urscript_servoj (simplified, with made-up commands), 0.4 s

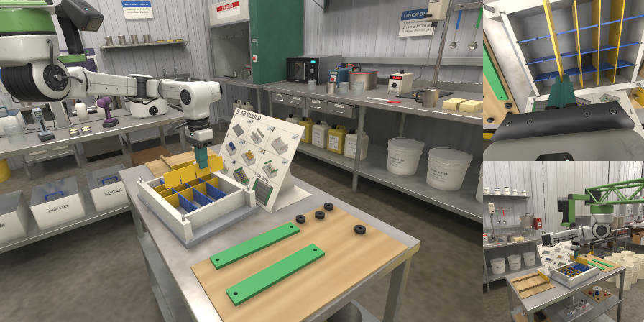R joints -43 78 95 113 -78 -91 -78, 696 -101 166, -3 0 -100, -12 99 0, 2. Torso joints 526. Base. Camera 385 -888 526, 46 79 -39, 85 -53 -7
servoj([-0.7497, 1.3573, 1.6577, 1.9790, -1.3660, -1.5851, -1.3555])
rq_move(250)
set_torso([0.526])
set_base([0.000, 0.000, 0.0000])

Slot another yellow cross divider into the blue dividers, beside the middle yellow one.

servoj([-0.7546, 1.3233, 1.6967, 1.9696, -1.3064, -1.5578, -1.3500])
rq_move(255)
set_base([0.000, 0.000, -0.0001])
